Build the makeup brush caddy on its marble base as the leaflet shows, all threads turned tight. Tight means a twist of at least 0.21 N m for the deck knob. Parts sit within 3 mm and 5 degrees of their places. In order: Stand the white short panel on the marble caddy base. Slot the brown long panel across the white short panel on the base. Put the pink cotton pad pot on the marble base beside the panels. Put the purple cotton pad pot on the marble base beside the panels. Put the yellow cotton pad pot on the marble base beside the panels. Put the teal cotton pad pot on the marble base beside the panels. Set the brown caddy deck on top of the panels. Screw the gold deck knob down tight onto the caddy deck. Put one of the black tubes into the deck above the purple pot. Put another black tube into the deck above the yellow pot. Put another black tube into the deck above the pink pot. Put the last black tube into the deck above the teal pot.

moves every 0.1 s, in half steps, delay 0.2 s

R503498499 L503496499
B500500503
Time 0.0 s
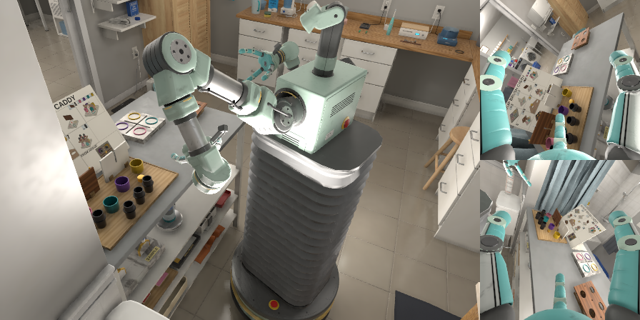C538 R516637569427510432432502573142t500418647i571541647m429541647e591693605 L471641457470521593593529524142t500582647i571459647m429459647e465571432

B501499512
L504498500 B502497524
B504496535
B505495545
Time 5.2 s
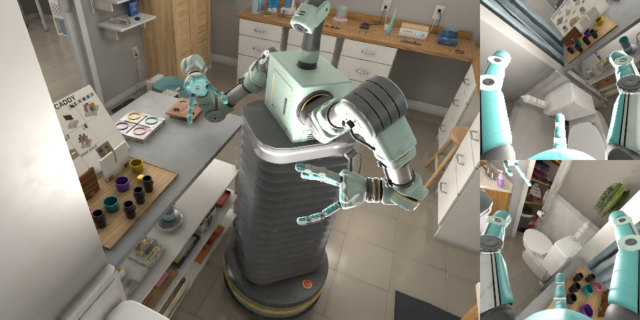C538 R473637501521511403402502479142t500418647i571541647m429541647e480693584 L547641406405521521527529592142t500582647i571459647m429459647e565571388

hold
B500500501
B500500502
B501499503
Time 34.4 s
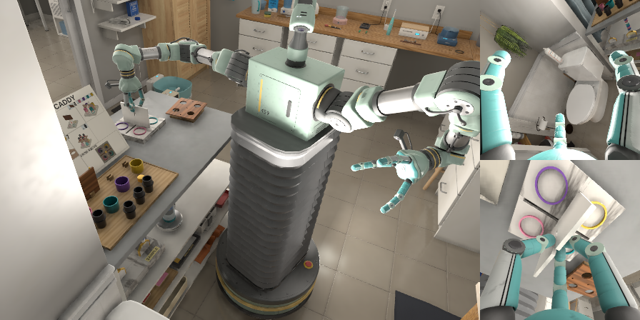C538 R389693583505600496531503595015t500480645i511507647m488507646e449638617 L595641416407521468475529592142t500582647i571459647m429459647e621571409

R492394476495514497500t500503501
R483392449491522495500
R473400421489530495500
R467418398486538493500
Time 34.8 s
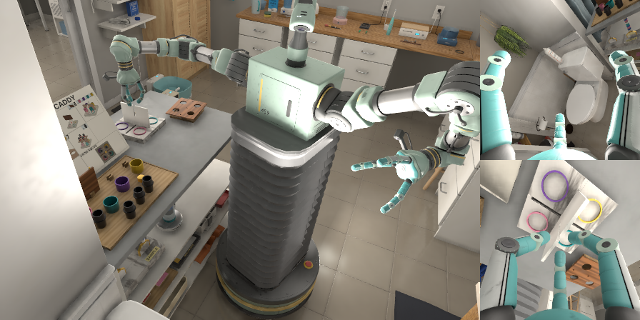C538 R388680581505600494535504593030t500476646i520511646m481511647e446633615 L595641416407521468475529592142t500582647i571459647m429459647e621571409

R464434381484542492500
R464450372482548491500
R467464366480552490500
R471474364479556489500
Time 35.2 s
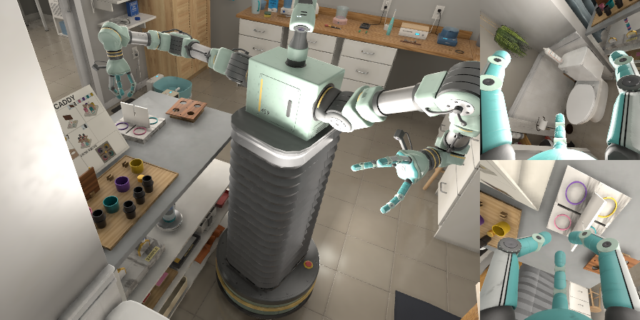C538 R382667562507598484556510582030t500477646i520511646m481511647e436626606 L595641416407521468475529592142t500582647i571459647m429459647e621571409

R473482363477560488500
R476488362477562488500
R480494359476564490500
R482498359474564489500
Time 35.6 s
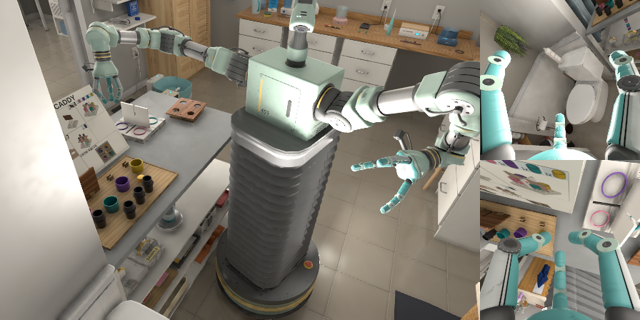C538 R377664542506596472577513562030t500477646i520511646m481511647e430621597 L595641416407521468475529592142t500582647i571459647m429459647e621571409

R488502357474564489500e474488451
R491508359474564489500
R494510358474562489500
R498516358476562490500
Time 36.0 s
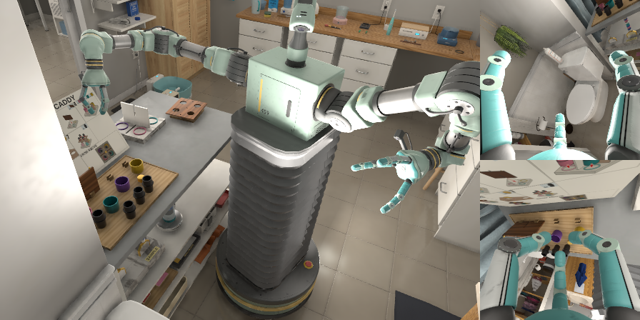C538 R374664516499590457596514526030t500477646i520511646m481511647e426619589 L595641416407521468475529592142t500582647i571459647m429459647e621571410

R503520358477558488500
R507526360479556489500
R510532361479552489500
R515542364479548492500
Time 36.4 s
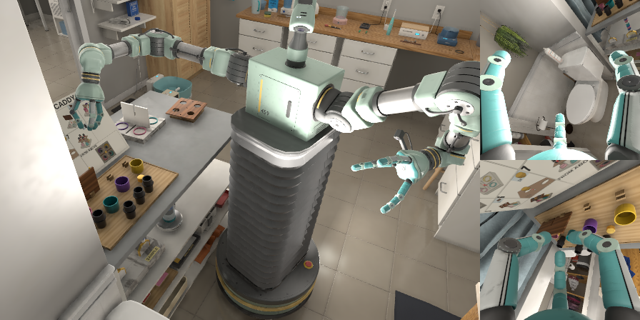C538 R373667496490586449599510496030t500477646i520511646m481511647e421619580 L595641416407521468475529592142t500582647i571459647m429459647e621571410

R518554372481542493500e476510416
R520568391485536495500e479520422
R518580417489528495500e484528434
R515582449493518496500e491532453
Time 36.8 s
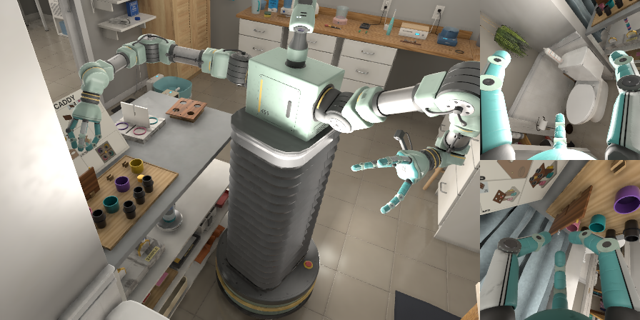C538 R374674474480581445595504471030t500477646i520511646m481511647e418621568 L595641416407521468475529592142t500582647i571459647m429459647e621571410

R508572475
R504548493
hold
hold
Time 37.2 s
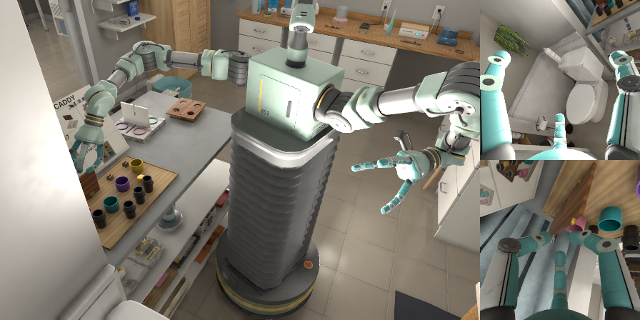C538 R376687465476579444592500461030t500477646i520511646m481511647e416625562 L595641416407521469475529592142t500582647i571459647m429459647e621571410

hold
hold
hold
R501512503498502499500
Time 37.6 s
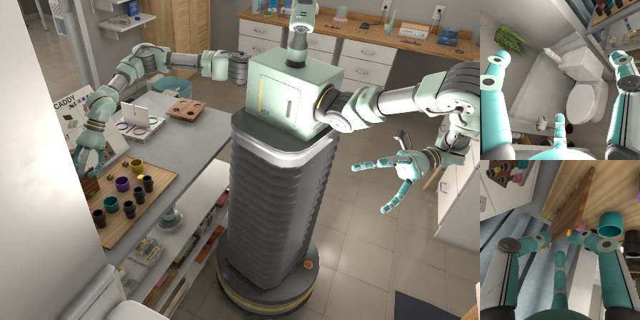C538 R376689465476579444592500461030t500477646i520511646m481511647e416626562 L595641416407521468475529592142t500582647i571459647m429459647e621571410

R501526503
R501538503
R501542503
R501542503499502502500
R501538503
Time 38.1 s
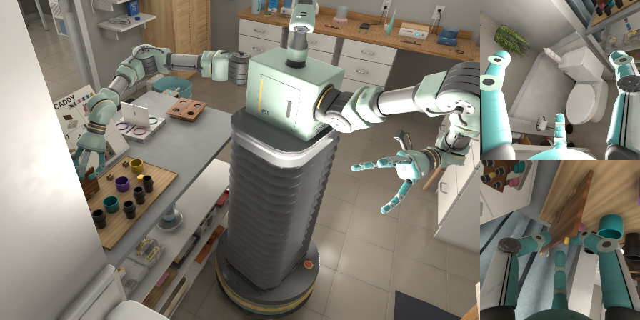C538 R376693465476579444592500460030t500477646i520511646m481511647e416628561 L595641416407521468475529592142t500582647i571459647m429459647e621571410

R502526501
hold
R502502501
hold
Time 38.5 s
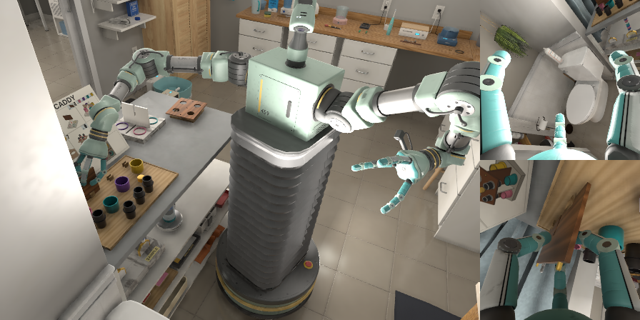C538 R376699465475579444591500459030t500477646i520511646m481511647e416631561 L595641416407521468475529592142t500582647i571459647m429459647e621571410

hold
Rt500505500i496498500m505497500
hold
Rt500505500i496498500m505497500
Rt500505500i496498500m505497500
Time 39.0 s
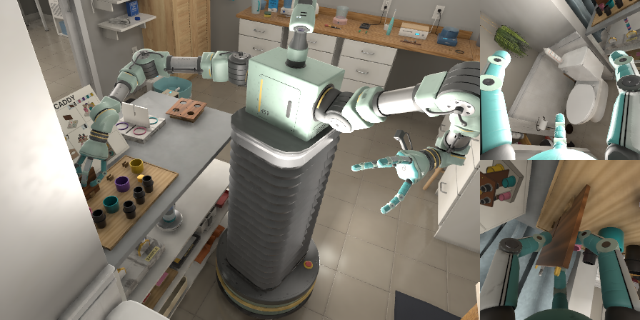C538 R376700465475579444591500459024t500480647i518510647m484510647e416631560 L595641416407521468475529592142t500582647i571459647m429459647e621571410

Rt500505500i496498500m505497500
Rt500505500i496498500m505497500
Rt500505500i496497500m505497500
Rt500501500i496497500m505497499
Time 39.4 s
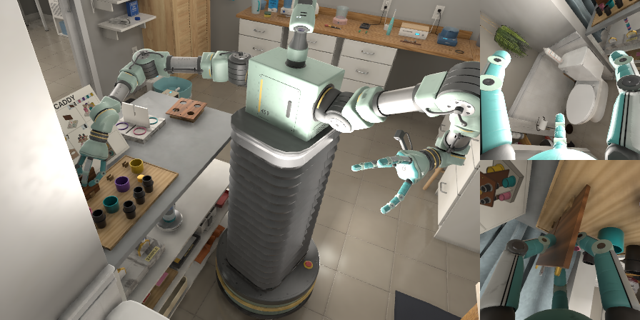C538 R376700465475579444591500459013t500486647i513508647m489507647e416631560 L595641416407521468475529592142t500582647i571459647m429459647e621571410

Rt500499500i496497500m506496499
Rt500502499i499500500m504497499
Rt500511495i490495494m510493493
Rt500519490i482489487m518488486
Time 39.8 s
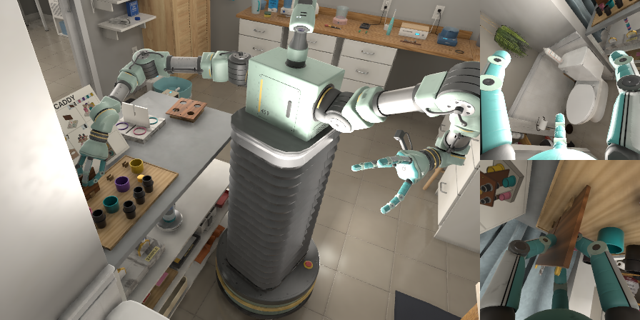C538 R376700465475579444591500459007t500485647i510506647m494505647e416631560 L595641416407521468475529592142t500582647i571459647m429459647e621571410

Rt500523486i477486481m523484479
Rt500522487m522484481
hold
R502494501
R502480501
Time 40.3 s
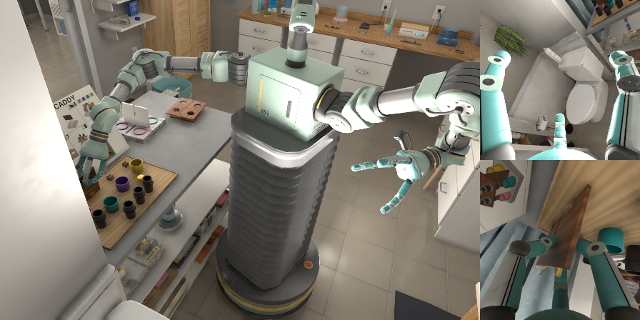C538 R376700465475579444591500459001t500489646i506505644m496505645e416631560 L595641416407521468475529592142t500582647i571459647m429459647e621571410

R502456501
R503434508
R504422522
R509420549
R513426585498498499500m522485481
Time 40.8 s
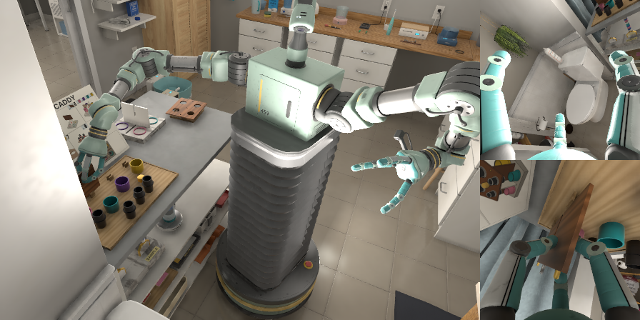C538 R376693466475579444591500459001t500489646i506505644m496505645e417628563 L595641416407521468475529592142t500582647i571459647m429459647e621571410

R518436615
R519444633
R522450642497498501500
R522456646
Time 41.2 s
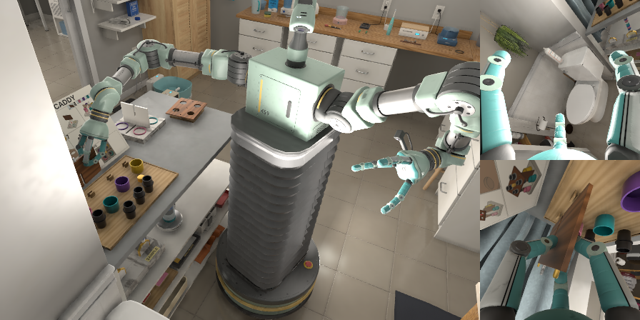C538 R377682479475578443592500460001t500489646i506505644m496505645e421624579 L595641416407521469475529592142t500582647i571459647m429459647e621571410

R522458646
R522462646499496502500
R522462646
R523466649497496501500e586524600
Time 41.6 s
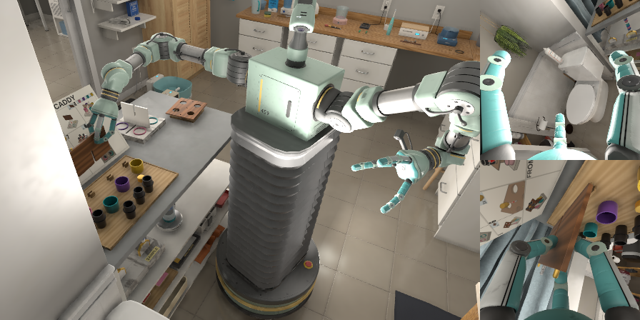C538 R381675502475578442592500460001t500489646i506505644m496505645e431625599 L595641416407521468475529592142t500582647i571459647m429459647e621571410

R523466649e588530592
R523470649498496499500
R524470647
R523472649497496501500
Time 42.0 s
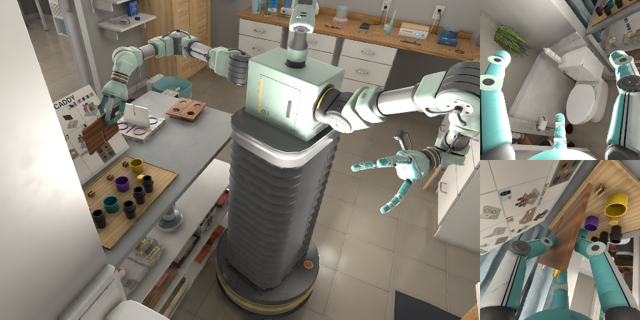C538 R384670525476577441592500462001t500489646i506505644m496505645e446629615 L595641416407521469475529592142t500582647i571459647m429459647e621571410

R523474649e586518560
R523474649e580518550
R523476649497498501500
R522478650
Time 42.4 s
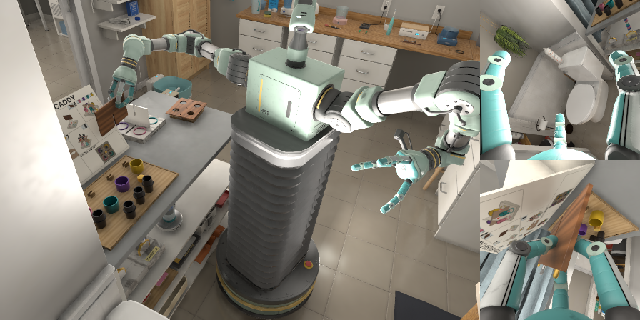C538 R388666552476576440593500463001t500489646i506505644m496505645e459632625 L595641416407521468475529592142t500582647i571459647m429459647e621571410

R522486650
R523492649500498500500e558492527
R520502632e550496521
R518514606
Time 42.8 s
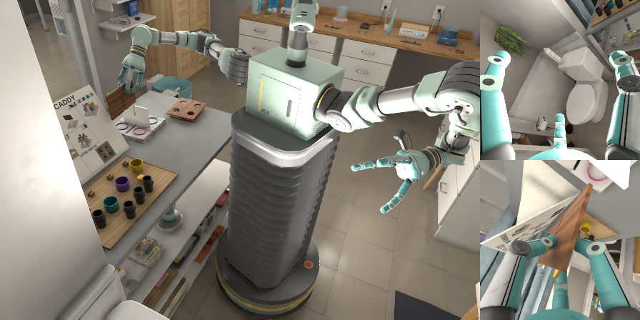C538 R391664576477576439593500464001t500489646i506505644m496505645e471632631 L595641416407521469475529592142t500582647i571459647m429459647e621571409

R514518570499498502500
R508514538
hold
R502500505
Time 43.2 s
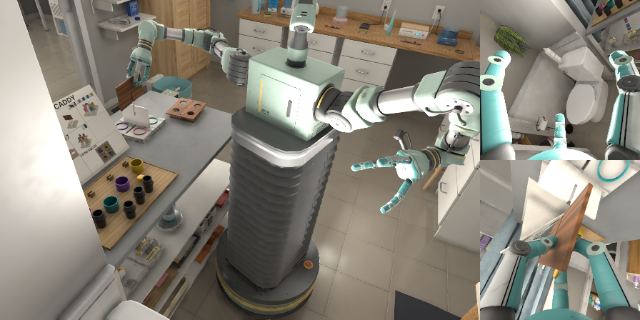C538 R393666589477575438594500465001t500489646i506505644m496505645e475632633 L595641416407521468475529592142t500582647i571459647m429459647e621571410

hold
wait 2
R504500500500504500500
R505504498500506500500
R505508498499506502500
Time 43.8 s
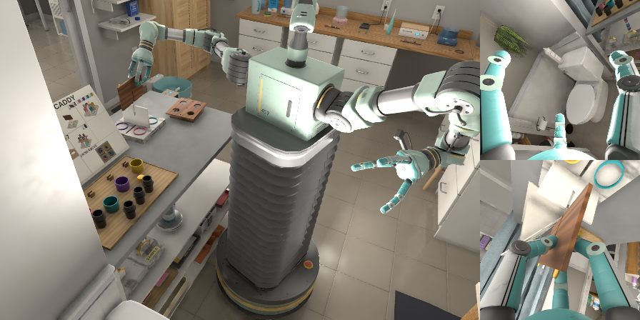C538 R393667590477575438594500465001t500489646i506505644m496505645e476633633 L595641416407521468475529592142t500582647i571459647m429459647e621571410

R503510499499506502500
R503510499
R503512499
R502512501
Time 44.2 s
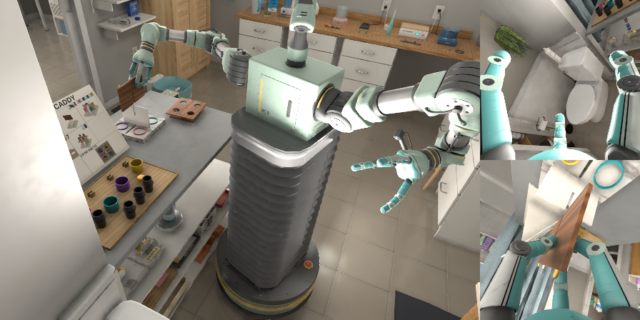C538 R393669590474575439592501462001t500489646i506505644m496505645e477634634 L595641416407521468475529592142t500582647i571459647m429459647e621571410

R502512501
R502512501
R504512502
R504512502
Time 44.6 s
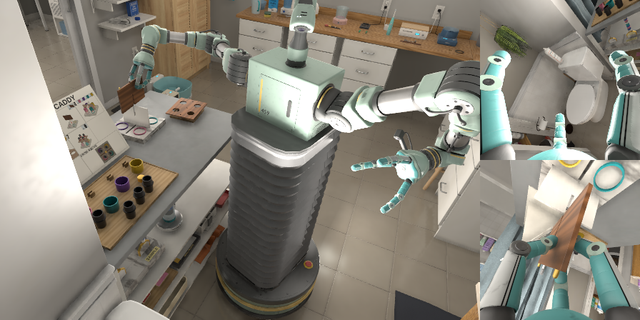C538 R393671590474575439592501461001t500489646i506505644m496505645e478635634 L595641416407521468475529592142t500582647i571459647m429459647e621571410

R502512501
R502512501
R502512501
R503512499
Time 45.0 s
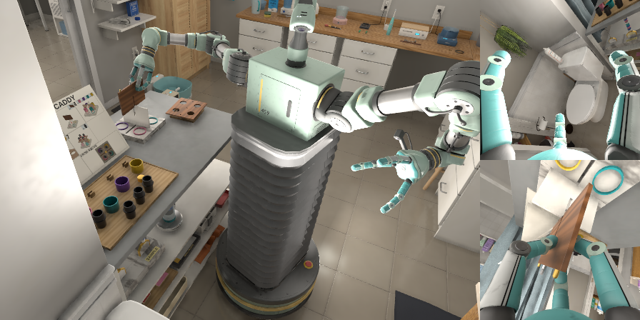C538 R393673590474575439592500461001t500489646i506505644m496505645e478636634 L595641416407521468475529592142t500582647i571459647m429459647e621571410

R503512499
R503512499
R502512501
R502512501
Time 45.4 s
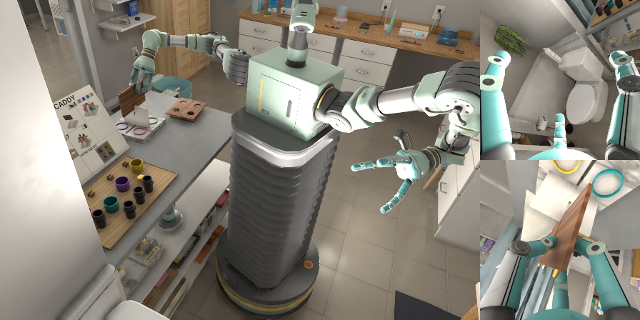C538 R393676590474575439592500461001t500489646i506505644m496505645e478637634 L595641416407521468475529592142t500582647i571459647m429459647e621571410

R502512501
R502512501
R502512501e501514498
R502512501
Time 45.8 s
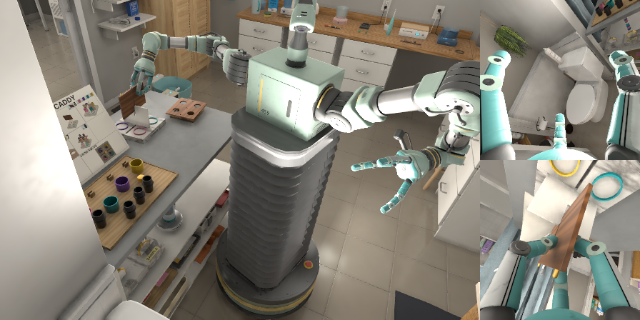C538 R393678590474575439592501461001t500489646i506505644m496505645e478638633 L595641416407521468475529592142t500582647i571459647m429459647e621571410

R504512502
R502512501
R502512501
R503512499
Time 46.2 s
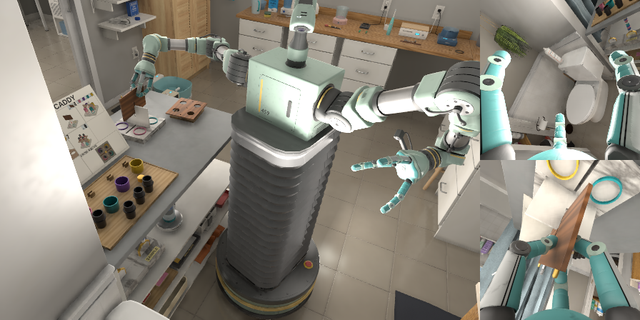C538 R393681590474575439592501461001t500489646i506505644m496505645e478640633 L595641416407521468475529592142t500582647i571459647m429459647e620571410

R503512499
R502512501
R502512501
R502512501
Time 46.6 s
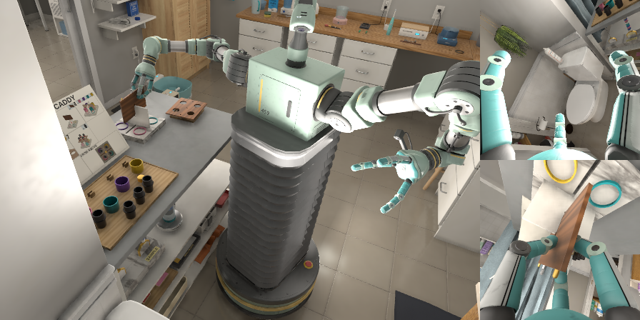C538 R393683590474575439592501461001t500489646i506505644m496505645e478640633 L595641416407521468475529592142t500582647i571459647m429459647e620571410

R502512501
R502512501
R502512501
R502512501
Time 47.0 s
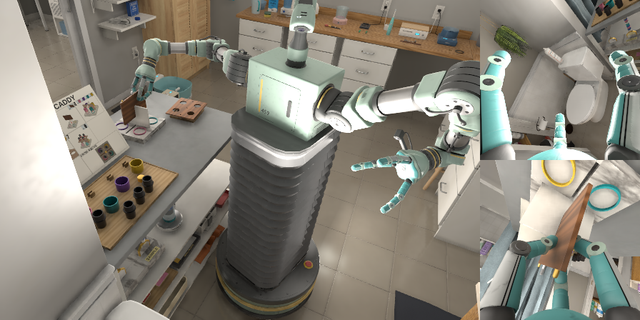C538 R393685590474575439592500461001t500489646i506505644m496505645e478641633 L595641416407521468475529592142t500582647i571459647m429459647e620571410

R502514501
R502512501
R502512501
R502512501
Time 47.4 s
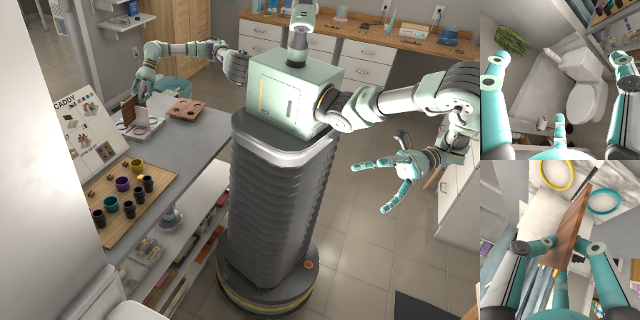C538 R393688590474575439592501461001t500489646i506505644m496505645e478642633 L595641416407521468475529592142t500582647i571459647m429459647e620571410

R502514501
R502512501
R502512501
hold
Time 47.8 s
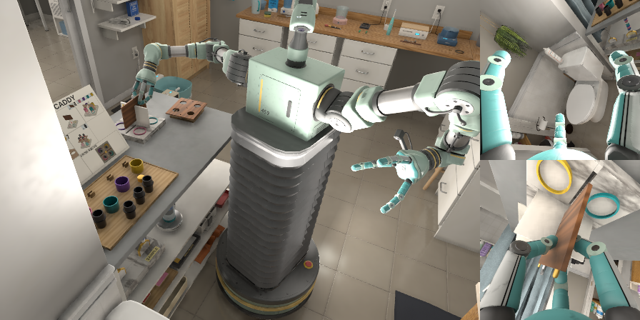C538 R393691590474575439592501461001t500489646i506505644m496505645e478643632 L595641416407521468475529592142t500582647i571459647m429459647e620571410

hold
hold
hold
R503498499
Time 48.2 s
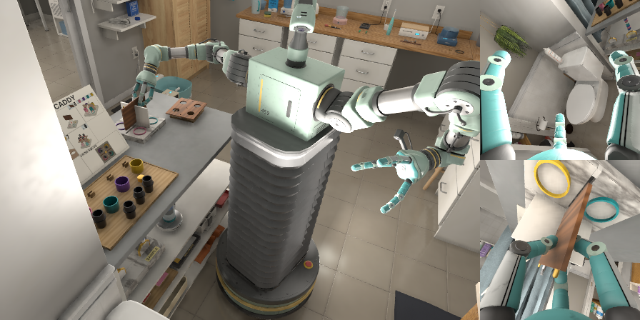C538 R393692590474575439592501461001t500489646i506505644m496505645e478644632 L595641416407521468475529592142t500582647i571459647m429459647e621571410

R503502499500502500500
R504506497
R504508497501502498500
R503510499
R502512501e499510497
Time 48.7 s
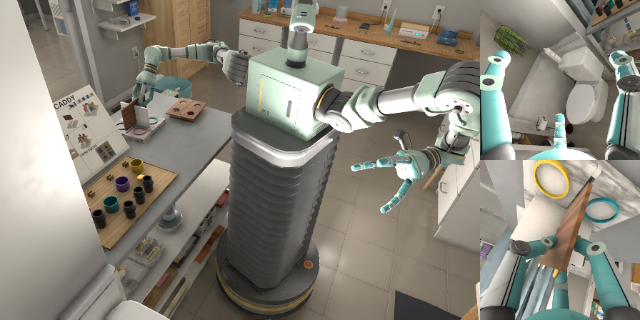C538 R393693590474575439592500461001t500489646i506505644m496505645e478644632 L595641416407521468475529592142t500582647i571459647m429459647e620571410

R502512501e502516496
R502512501e504514497
R502512501
R502512501
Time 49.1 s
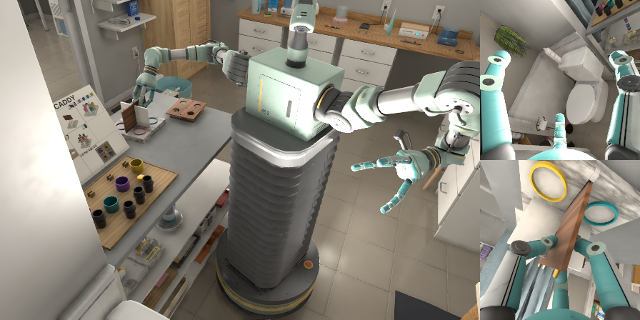C538 R393695590474576440592500460001t500489646i506505644m496505645e478646632 L595641416407521468475529592142t500582647i571459647m429459647e620571410

R504514502i479487484
hold
hold
hold
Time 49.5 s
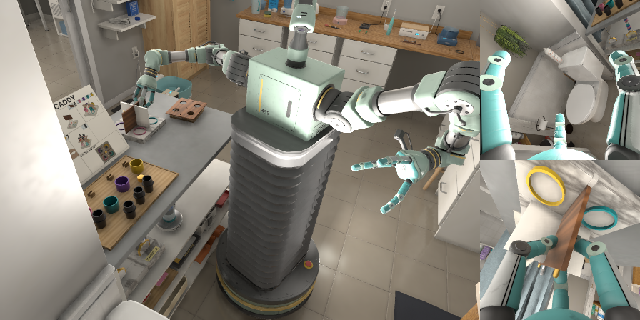C538 R393698590474576440592500461001t500489646i506505644m496505645e478647632 L595641416407521468475529592142t500582647i571459647m429459647e620571410

Rt500516491i484490488m517488486
R502498501t500506497i494496496m506496496
Rt500499500i501500500m499500500
R502496501t500498500i502501500m499501500
R502492501t500497500i503501500m498501500
R501484498t500497500i503502500m497502500
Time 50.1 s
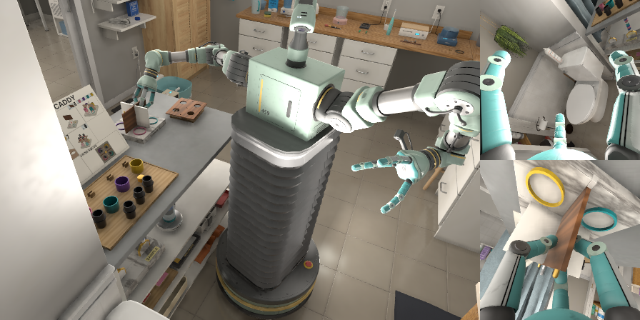C538 R393698590474576440592500460005t500487647i508506645m495506646e478647632 L595641416407521468475529592142t500582647i571459647m429459647e620571410

R501464498t500490500i509505501m486506500
R503440499t500493500i509504501
R503416499t500495500m490504501
R502398496501496503500i504502501e496458507
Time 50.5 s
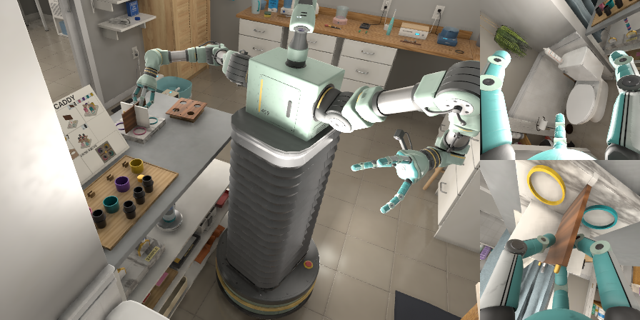C538 R393695590474576440592500460019t500480647i513509645m487509646e478645632 L595641416407521468475529592142t500582647i571459647m429459647e620571410

R500382487504488509500e491456504
R498372468509476513500i502501501m499500500e476450499
R494378436511464519500
R490396405513456522500
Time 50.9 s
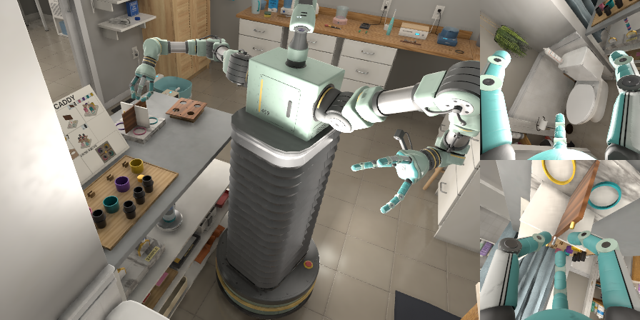C538 R393679589474576440593503463029t500477647i519511646m481512647e477637633 L595641416407521468475529592142t500582647i571459647m429459647e620571410

R486426378516448526500
R483452361519444530500
R483478352521438533500e411480455
R482496350522434536500e405486445
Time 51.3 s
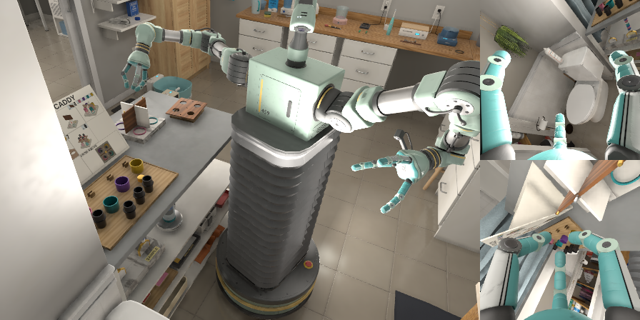C538 R391663571480578441598519492030t500477647i520512647m480512647e467630630 L595641416407521468475529592142t500582647i571459647m429459647e620571410

R483508348524428537500
R482516350525426540500
R484526350527422540500
R486530351526420542500
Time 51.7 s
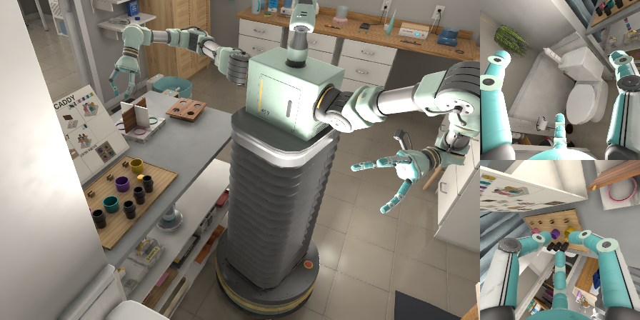C538 R388663550486582444590534527030t500477647i520512647m480512647e451627620 L595641416407521468475529592142t500582647i571459647m429459647e621571409

R486534351526418542500
R485538353527418543500
R485542353527418543500
R487544354527418543500
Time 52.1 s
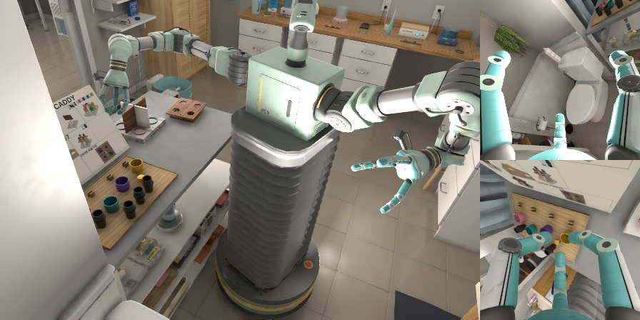C538 R385669523490588453554545571030t500477647i520512647m480512647e436625605 L595641416407521468475529592142t500582647i571459647m429459647e621571409

R486546356527420543500
R486548356526420542500
R488550357526422542500
R487550359525424540500e454502353 Le497500501
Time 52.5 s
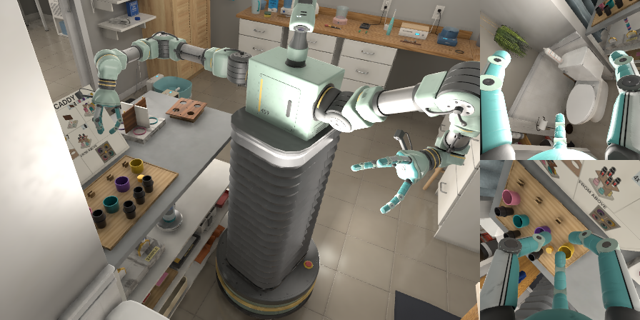C538 R382676503489591461513540591030t500477647i520512647m480512647e423625584 L595641416407521468475529592142t500582647i571459647m429459647e621571409

R487552359523428539500e465502349
R486554360522432536500
R486554360520438535500
R486558360518444531500
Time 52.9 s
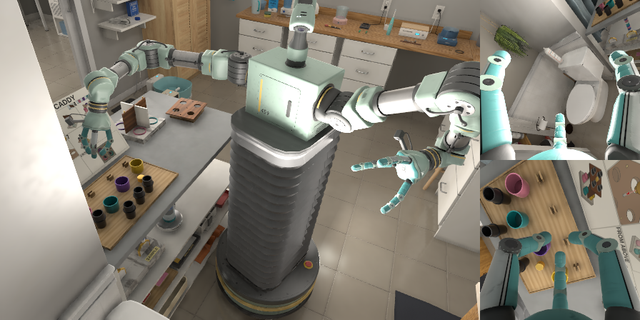C538 R379685480484593468466525591030t500477647i520512647m480512647e416625561 L595641416407521468475529592142t500582647i571459647m429459647e621571410

R487560363517450529500
R488562370515456523500
R490556392511466519500
R494548419507476513500
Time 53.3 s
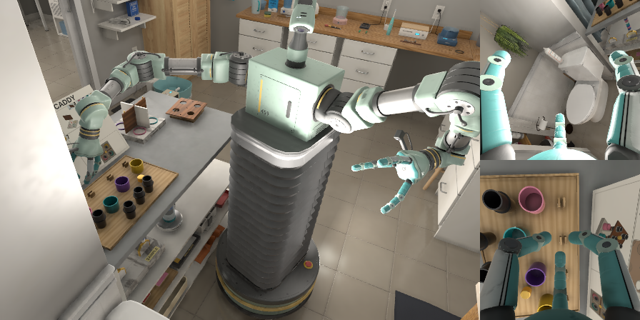C538 R376696455477593472434506575030t500477647i520512647m480512647e416629536 L595641416407521468475529592142t500582647i571459647m429459647e621571410

R498532452503486508500
hold
hold
R499498502
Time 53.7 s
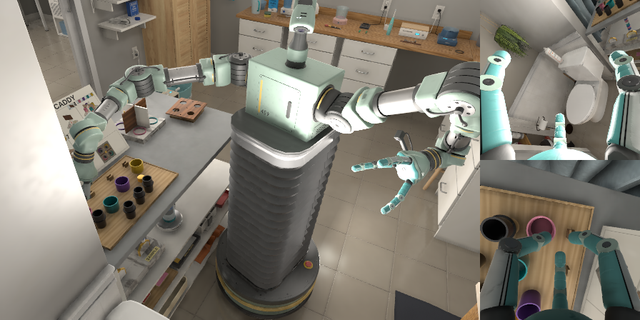C538 R375703445475593473427500568030t500477647i520512647m480512647e419633524 L596641416407521468475529592142t500582647i571459647m429459647e621571410

hold
hold
R504514500
R508530502500498500500
